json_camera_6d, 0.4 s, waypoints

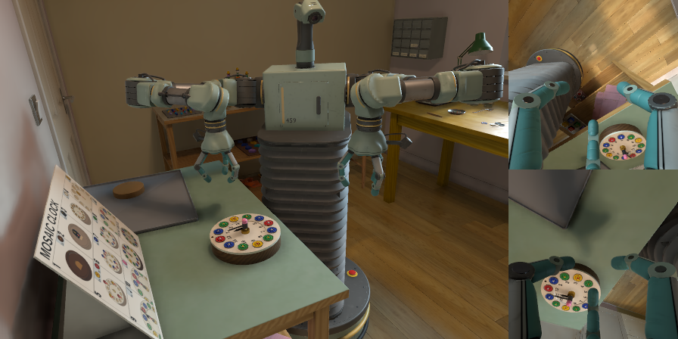R -99 24 1078, 7 92 39, 94 -18 27, 59, tips 0 -38 139, 32 19 139, -32 19 139. L 293 35 950, 6 92 39, 24 37 -90, 80, tips 0 48 147, 42 -24 147, -41 -24 146. Base. Camera 1368, -6 -92 -39
{"right": {"position": [-0.099, 0.024, 1.078], "rotation": [-0.321, -0.346, 0.882, 0.945, -0.184, 0.272], "gripper": 0.059, "thumb": [0.000, -0.038, 0.139], "index": [0.032, 0.019, 0.139], "middle": [-0.032, 0.019, 0.139]}, "left": {"position": [0.293, 0.035, 0.950], "rotation": [0.969, -0.147, 0.196, 0.238, 0.368, -0.899], "gripper": 0.080, "thumb": [0.000, 0.048, 0.147], "index": [0.042, -0.024, 0.147], "middle": [-0.041, -0.024, 0.146]}, "base": [0.000, 0.000, 0.000]}

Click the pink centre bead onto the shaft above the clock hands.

{"right": {"position": [-0.108, 0.015, 1.095], "rotation": [-0.313, -0.353, 0.882, 0.947, -0.181, 0.264], "gripper": 0.059, "thumb": [0.000, -0.038, 0.139], "index": [0.032, 0.019, 0.139], "middle": [-0.032, 0.019, 0.139]}, "left": {"position": [0.294, 0.035, 0.950], "rotation": [0.969, -0.148, 0.196, 0.238, 0.368, -0.899], "gripper": 0.080, "thumb": [0.000, 0.048, 0.146], "index": [0.041, -0.024, 0.147], "middle": [-0.041, -0.023, 0.146]}, "base": [0.000, 0.000, 0.000]}
